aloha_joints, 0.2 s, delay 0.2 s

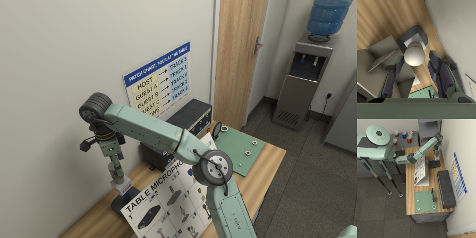R joints 28 123 -81 59 -64 113 -34, 776 74 255, 0 0 -100, 96 -29 0, 59. Torso joints 603. Base. Camera 266 166 828, 62 -45 -64, -62 -78 -6
[0.489, 2.155, -1.410, 1.037, -1.116, 1.975, -0.586, 0.49, 0.603, 0.000, 0.000, 0.000]

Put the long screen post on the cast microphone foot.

[0.686, 2.106, -1.335, 1.109, -1.156, 1.991, -0.969, 0.49, 0.603, 0.000, 0.000, 0.000]
